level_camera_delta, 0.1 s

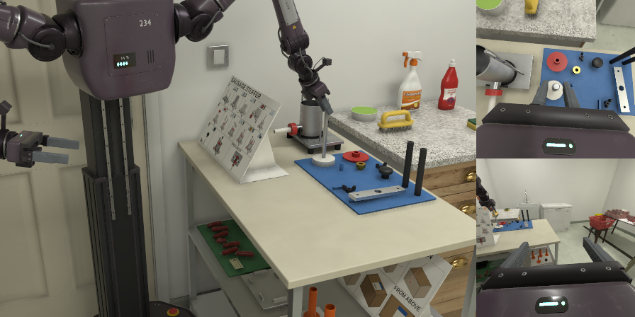R -387 486 1193, 99 14 5, 7 -12 -99, 110. L 311 606 1886, 51 84 20, 36 0 -93, 30. Base. Camera 821, 0 39 92, 100 0 0

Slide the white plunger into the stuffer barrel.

R500500500500500500500 L500500500500500500477 B500500500
